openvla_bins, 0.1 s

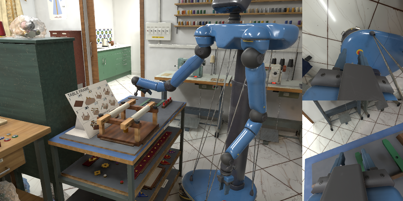R -30 -72 2125, 44 42 79, 82 17 -55, 53. L 454 563 1454, 0 95 30, -42 -28 86, 38. Base. Camera 1436, 0 -95 -30

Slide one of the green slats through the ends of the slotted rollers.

128 128 128 128 128 128 144 128 128 128 128 128 128 102 131 145 138
